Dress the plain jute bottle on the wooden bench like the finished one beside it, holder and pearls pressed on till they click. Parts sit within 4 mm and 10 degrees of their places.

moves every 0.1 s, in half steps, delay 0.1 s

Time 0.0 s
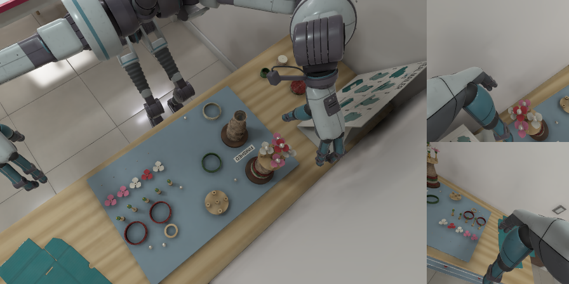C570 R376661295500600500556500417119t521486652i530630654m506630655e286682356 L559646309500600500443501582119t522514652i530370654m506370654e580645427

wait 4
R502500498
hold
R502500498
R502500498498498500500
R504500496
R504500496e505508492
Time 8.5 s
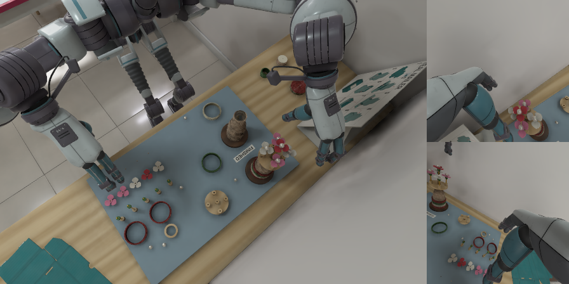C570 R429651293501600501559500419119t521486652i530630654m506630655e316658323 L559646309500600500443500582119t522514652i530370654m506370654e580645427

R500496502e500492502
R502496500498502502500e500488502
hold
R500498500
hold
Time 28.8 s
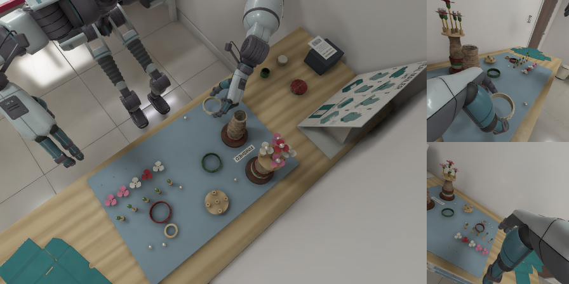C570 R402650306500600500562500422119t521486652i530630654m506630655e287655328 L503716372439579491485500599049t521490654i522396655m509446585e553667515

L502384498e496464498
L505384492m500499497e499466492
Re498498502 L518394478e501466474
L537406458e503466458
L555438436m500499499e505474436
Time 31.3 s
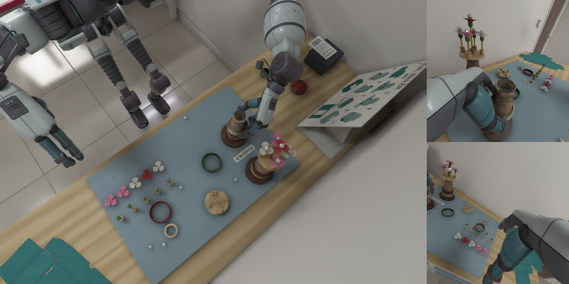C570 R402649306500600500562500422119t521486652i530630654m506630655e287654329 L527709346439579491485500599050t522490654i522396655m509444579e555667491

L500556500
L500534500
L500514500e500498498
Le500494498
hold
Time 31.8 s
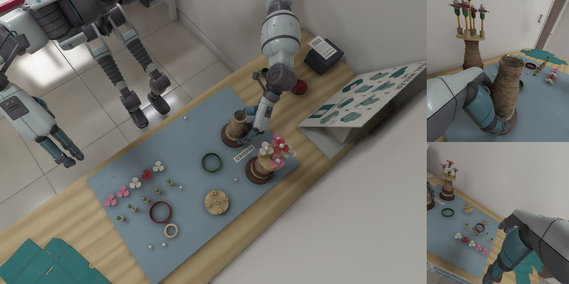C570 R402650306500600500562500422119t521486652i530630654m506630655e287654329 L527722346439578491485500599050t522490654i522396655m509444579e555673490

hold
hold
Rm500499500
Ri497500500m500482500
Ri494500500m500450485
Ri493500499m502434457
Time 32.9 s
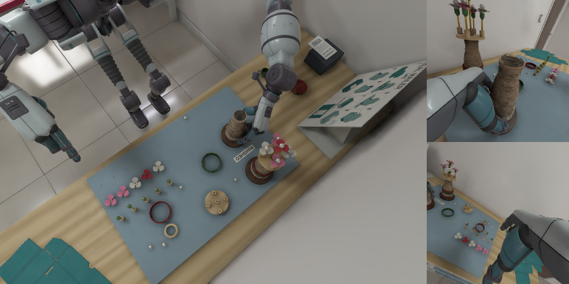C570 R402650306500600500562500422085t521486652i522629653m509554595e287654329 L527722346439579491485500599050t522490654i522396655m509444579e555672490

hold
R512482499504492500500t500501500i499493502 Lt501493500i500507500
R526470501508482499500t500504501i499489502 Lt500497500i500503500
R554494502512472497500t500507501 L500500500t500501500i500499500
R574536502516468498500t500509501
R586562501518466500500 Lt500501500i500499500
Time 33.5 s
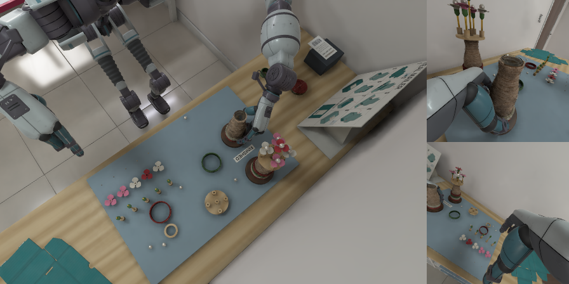C570 R407647307501600505570503429076t522490653i521619655m508555593e292653326 L527722346439579491485500599051t522491653i521395655m509444579e555672490

R586566501518464498500t500503501i501497501 L502498498t500501500
R586564503519464496500t500506501i501493501m500500497 L512478501t500502500i500498500
R586564503519464496500t500501500i500501500m500500499 L524454505t500506500i500493500m500501503
R586566505516466498500e564520471 L531424507501496494500t500509500i500490500m500501507e502490504
R588566504516466498500m500500501e568520471 L537410510505490489500t500509500i500490500m500502509e498444516
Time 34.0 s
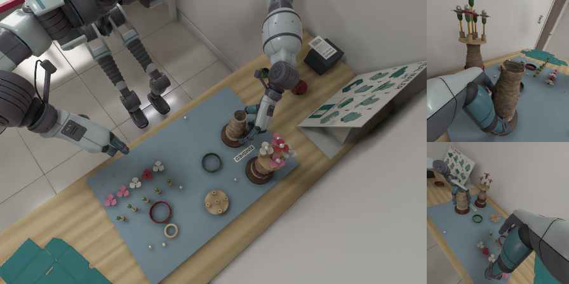C570 R429662308498598520589511455064t522500654i522614655m508555591e306658318 L529718346439579491485500599056t522494654i521392655m509445580e555671491

R586566503516466498500m500500501e575524472 L548402517508484481500t500505500m500501509e496418522
R586562503519464496500e581528473 L560398521511482477500i500498500m500500506e490412521
R584566505519464496500 L563408529513480475500m500499504e489426523
R588566504517466496500e591538478 L565410533511482475500e489436525
R588568504516466498500e601536481 L564410541508484479500e491450529
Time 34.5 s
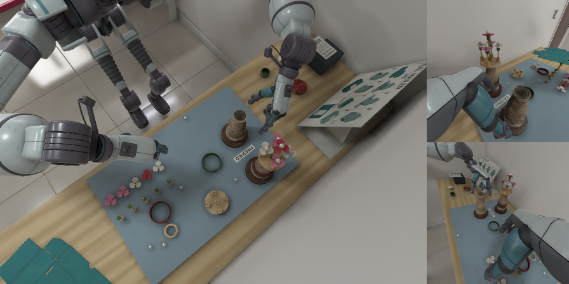C570 R451678309491594533598514487069t522497653i521618655m508555593e326664311 L542695351453588489472497596068t522503654i521382655m509446592e554655495

R590560504516466498500e606532485 L559406547506488485500e493458531
R588568506516466498500e614540490 L554414556507490487500e490466533
R590564504516466498500e619540497 L550418560507490487500
R588564504516464498500e626538504 L532430574508490485500e493494548
R588566506516464498500e631538512 L510446592508486481500e495522562
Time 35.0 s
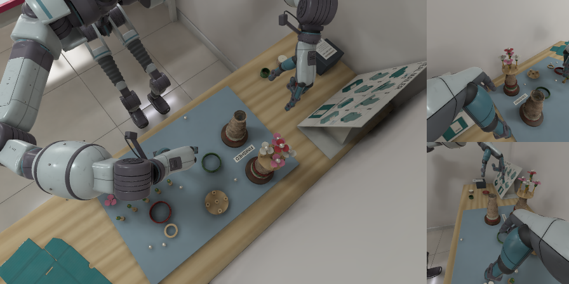C570 R473695311481588543597512519069t522497653i521618655m508555593e354674308 L557673363467594490460496592068t522503654i521382655m509446592e551644504

R590564506516466498500 L491468606511482477500e496534574
R590562506514466500500 L478482612513480475500e492528576
R586564505514464500500 L474492614513480475500e488524573
R580566505514466500500 L476494610513480473500e486524569
R558560504512472499500 L482496591513484477500
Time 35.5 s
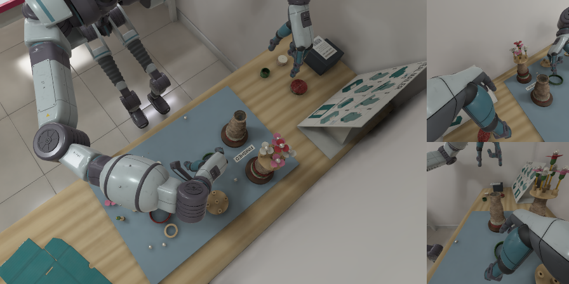C570 R494712312468582548587505550069t522497653i521618655m508555593e390682314 L557665390488599494445498584068t522502654i521382655m509446592e549651523

R530550501508480499500 L487498567510488485500
R508528497 L490500535507494493500
R500512498500496500500
hold
R500500500
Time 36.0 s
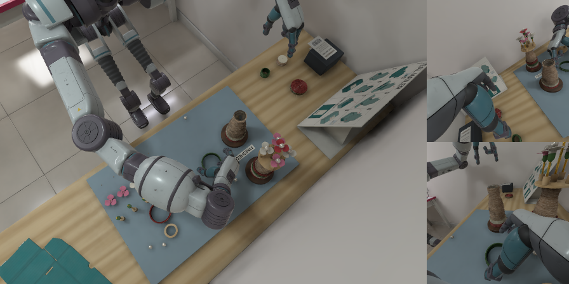C570 R502722313462579549578499562069t522497653i521618655m508555593e409686323 L554665404500600499437500578068t522502654i521382655m509446592e547653532

L500502500500500500500
L500500500
R500508498
R499522494
R499534492
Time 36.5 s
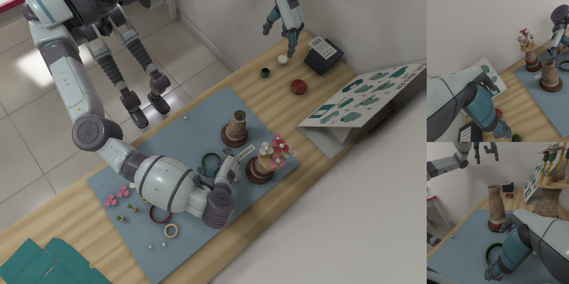C570 R502722313462579548578500562069t522497653i521618655m508555593e409686323 L554665404500600500437500578068t522502654i521382655m509446592e547653532

R499534494
R500524496498500500500
hold
hold
hold
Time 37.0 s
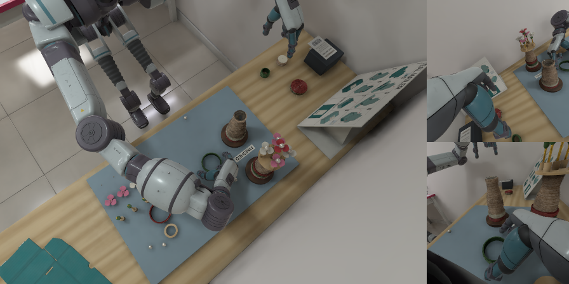C570 R502729311462579548578500562069t522497653i521618655m508555593e410689324 L555665404500600500437500578068t522502654i521382655m509446592e547653532

hold
R500502500
R500506500
R500510500
R500512500
R500512500
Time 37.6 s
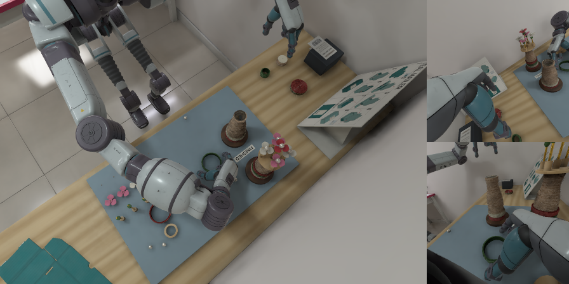C570 R502730311462579548578500562069t522497653i521618655m508555593e410689324 L554665404500600500437500578068t522502654i521382655m509446592e547653532

R500512500
R500512500
R500512500
R500512500
R500500500
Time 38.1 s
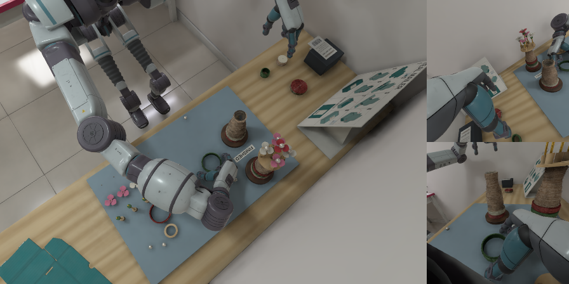C570 R502733311462579548578500562069t522497653i522618655m508555593e410691324 L554665404500600500437500578068t522502654i521382655m509446592e547653532

Rt499503500i499497500m500500499
Rt499507501i500493501m500500496
Rt500509501i501491501
Rt500508501m500500496
Ri500494500m500500496
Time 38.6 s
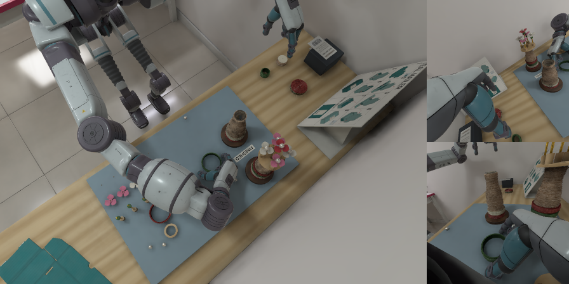C570 R502733311462579548578500562062t522502654i522614655m508555590e410691324 L555665404500600500437500578068t522502654i521382655m509446592e547653532

Rt499504500m500500496
R500500502t499504500i499496500m500500496
R500498504t499504499m500500496
R500498504t500504499i500496500m500500496
Rt500503500i501496500m500500496
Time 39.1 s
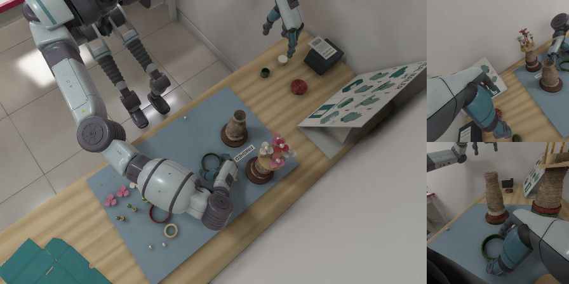C570 R502733312462579548578500562052t522509654i521608656m508555583e410691324 L555665404500600500437500578068t522502654i521382655m509446592e547653532

Rt500505500i501494500
Rt500506500m500501498
hold
Rt500506499i500494499
hold
R500498500t500507500i500493500
R500482500t500509500i500491500
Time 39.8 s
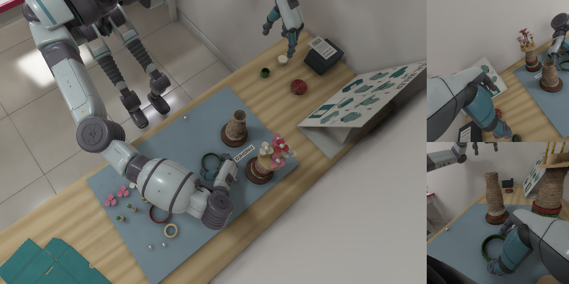C570 R502732312462579548578500562049t522511653i522605655m508556579e410691324 L554665404500600500437500578068t522502654i521382655m509446592e547653532

R500458500500502500500
R503430506500508500500
R506412515500516500500
R512400521502522500500e456466475
R512396523502524500500e456462475
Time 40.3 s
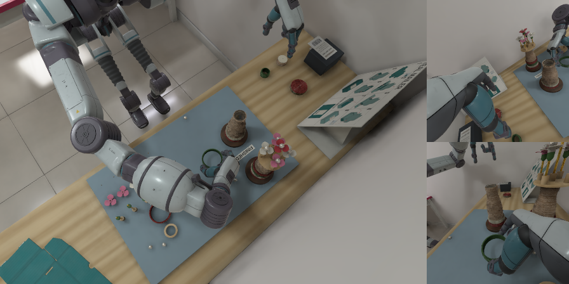C570 R503720313464579549581500558048t521511653i521605655m508556579e406687321 L555665404500600500437500578068t522502654i521382655m509446592e547653532

R513394526500524500500e460460480
R515396526500524498500e466464482
R517396528502524498500e469462487
R520402534502524498500e475464489
R531416550502524500500e481468494
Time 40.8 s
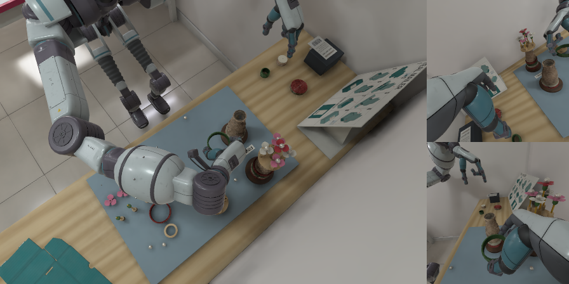C570 R507693320475579556592500540048t521511653i521605655m508556579e397677316 L554665404500600500437500578068t522502654i521382655m509446592e547653532

R543440567500524500500e488478497
R554468580500524500500e496494500
R557488585500524498500
R547510569502518498500e500508500
R531524546502512498500
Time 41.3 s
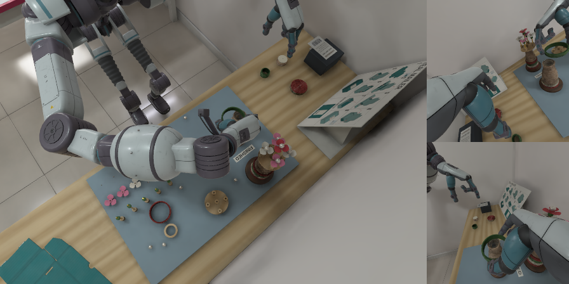C570 R519679336487579560598501520048t521511653i521605655m508556579e396672316 L555665404500600500437500578068t522502654i521382655m509446592e547653532

R516522520
hold
hold
hold
R504516496
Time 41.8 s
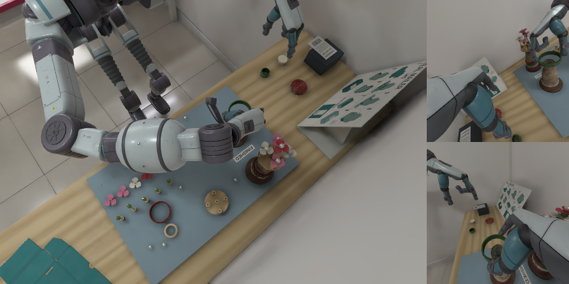C570 R523682342491579561599500515048t521511653i521605655m508556579e396673316 L554665404500600500437500578068t522502654i521382655m509446592e547653532

R507534495
R507558495
R502570496e490536499
R500580498e490534497
R500580500t502509500
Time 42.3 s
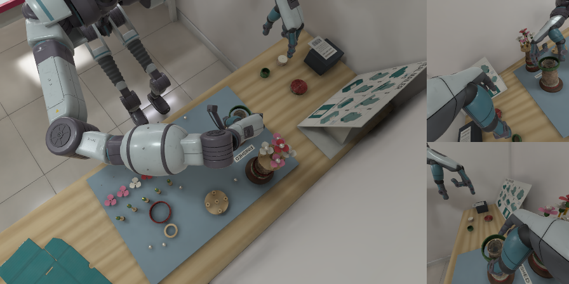C570 R524693342491579561599500515048t521511653i521605655m508556579e396679316 L555665404500600500437500578068t522502654i521382655m509446592e547653532

R500580500
R500580500
R500572498
R500564500e494528503
R500546500
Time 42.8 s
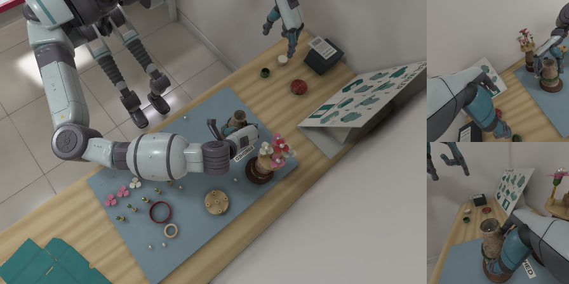C570 R524713342491579561599500515048t522512653i521605655m508556579e394690316 L555665404500600500437500578068t522502654i521382655m509446592e547653532

R500528500
R500514500t499509500
hold
hold
Rt500507500i501493500
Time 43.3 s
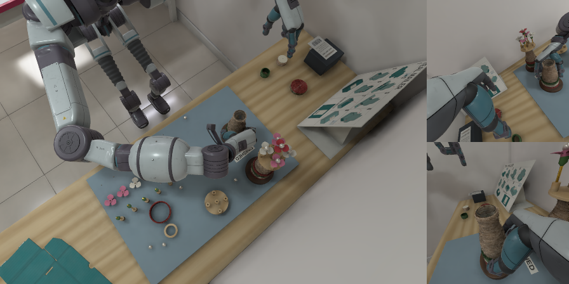C570 R524720342491579561599500515048t522511654i521605655m508556579e393692317 L555665404500600500437500578068t522502654i521382655m509446592e547653532

Rt500502500i500498500
Rt501500500i500501500
Rt501499500
Rt500499500i500501500
R500496498t500499500i500501500
R501480488t500497500i500503500
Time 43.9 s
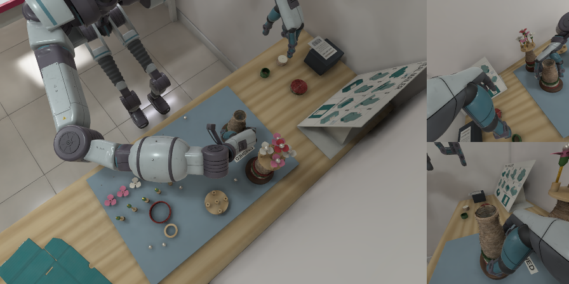C570 R524720342491579561599500515051t522510654i521607655m508556579e393692317 L554665404500600500437500578068t522502654i521382655m509446592e547653532

R501464476t500493500i500506500m500499504
R492460463t499490500i500509500m500500507
R481472452t499491500i500508500m500500507
R467500434m500500507e477496491
R458528421m500499506e473506491
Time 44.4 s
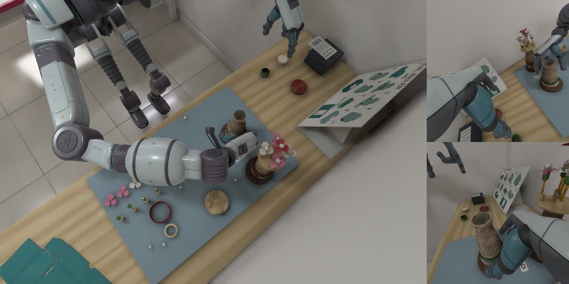C570 R523713335491579561599500515065t521500654i521616655m508555585e393689316 L555665404500600500437500578068t522502654i521382655m509446592e547653532

R453542412m500499505e473510491
R451536412m500500503
R443518413m500500502
R437500417
R432482418e465484488
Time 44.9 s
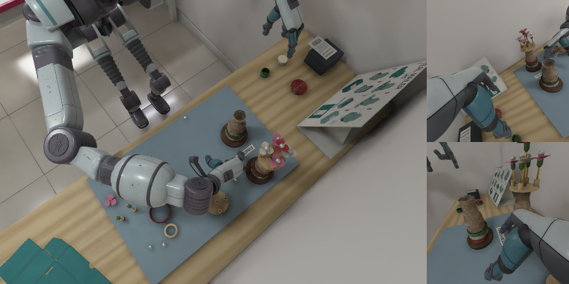C570 R510720314491579561599500515068t521498654i521618655m508555592e386691314 L555665404500600500437500578068t522502654i521382655m509446592e547653532

R430476422e463478488
R426478426e461480488
R421488427e461488490
R419496427e461492492
R419500429e465494492
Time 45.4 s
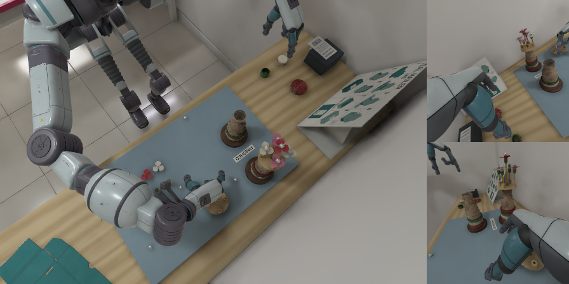C570 R492716294491579561599499515068t521498654i521618655m508554593e376688311 L555665404500600500437500578068t522502654i521382655m509446592e547653532

R419506429e464498496
R419508431e470496495
R417512433e470494495
R417514435e474494495
R417518435e478496498
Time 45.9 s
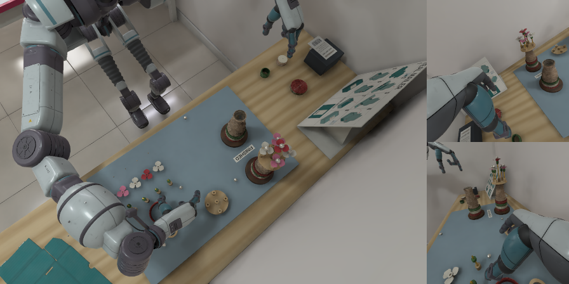C570 R471717277491579561599499515068t521498654i521618655m508554593e367687309 L554665404500600500437500578068t522502654i521382655m509446592e547653532

R424524439
R446532456
R472538477
R493528493
hold
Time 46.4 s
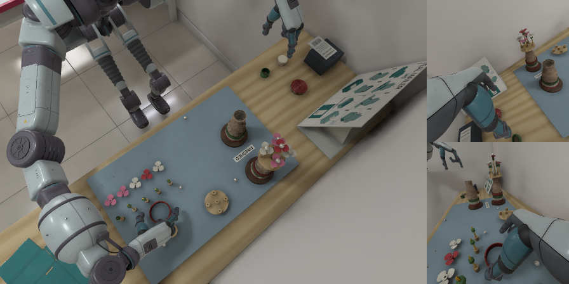C570 R455724264491579561599499515068t521498654i521618655m508554593e364688309 L554665404500600500437500578068t522502654i521382655m509446592e547653532

hold
hold
hold
R498526500t500502500i500497500
R498548500t500505500i500494500
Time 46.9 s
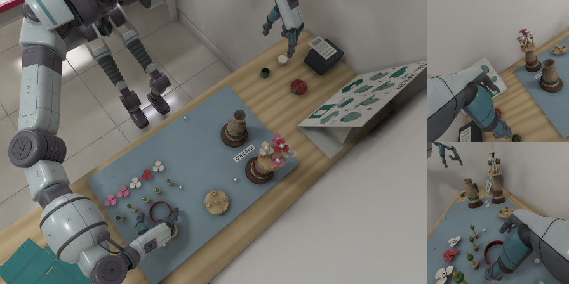C570 R454725264491579561599500515068t521498654i521618655m508554593e364689309 L554665404500600500437500578068t522502654i521382655m509446592e547653532

R498544500t500508500i500491500
R500516498t500510500i500490500
Rt500510500i500490500
Rt500509500i500490500
Rt500498500i501500500
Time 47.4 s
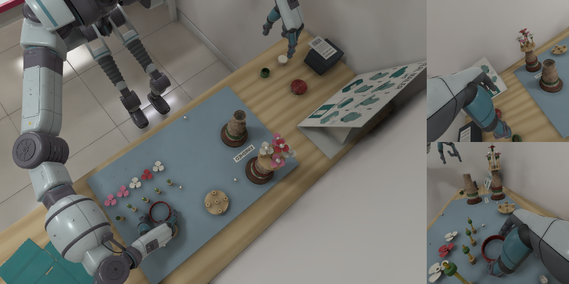C570 R454732264491579561599500515051t521509654i521605655m508554593e364692310 L554665404500600500437500578068t522502654i521382655m509446592e547653532

Rt500501500i501497500m500500499
Rt500505500i501494500m500499496
R500496500t500507500
R500474500t500509500i500492500m500500496
R506450503500502500500m500500496e494474495
